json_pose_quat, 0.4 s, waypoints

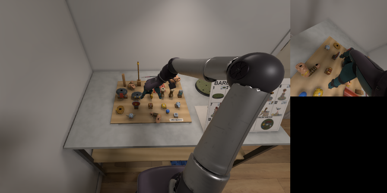R 518 103 110, -1 0 -100, 1 100 0, 67, tips 16 -9 124, 15 101 125, 6 43 74, -10 40 66, -21 39 60. Base. Camera 21 151 678, 66 -2 -75, -3 -100 0
{"arm": {"position": [0.518, 0.103, 0.110], "rotation": [0.004, -0.003, -1.000, -0.002], "gripper": 0.067, "thumb": [0.016, -0.009, 0.124], "index": [0.015, 0.101, 0.125], "middle": [0.006, 0.043, 0.074], "ring": [-0.010, 0.040, 0.066], "little": [-0.021, 0.039, 0.060]}, "base": [0.000, 0.000, 0.000]}

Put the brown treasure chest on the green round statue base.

{"arm": {"position": [0.519, 0.104, 0.111], "rotation": [0.003, -0.004, -1.000, -0.002], "gripper": 0.069, "thumb": [0.015, -0.012, 0.123], "index": [0.015, 0.105, 0.123], "middle": [0.006, 0.043, 0.073], "little": [-0.021, 0.039, 0.059]}}
